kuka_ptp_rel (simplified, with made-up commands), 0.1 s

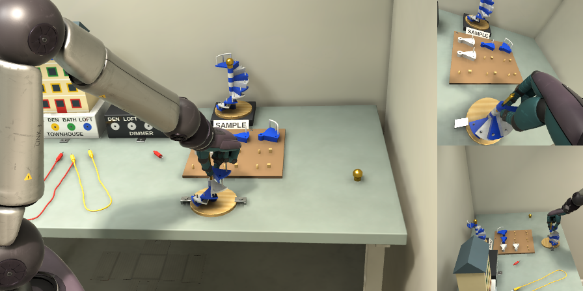R joints 13 19 20 117 54 9 -56, 532 103 897, 3 19 -98, 98 19 7, 0, tips 16 35 124, 16 55 126, 7 45 63, -10 43 56, -22 42 51. Torso joints 589. Base. Camera -50 -759 1549, 50 71 -50, 79 -61 -8

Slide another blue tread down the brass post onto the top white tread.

PTP_REL {A1 1.65, A2 0.66, A3 1.53, A4 -0.24, A5 0.34, A6 0.44, A7 -1.94}
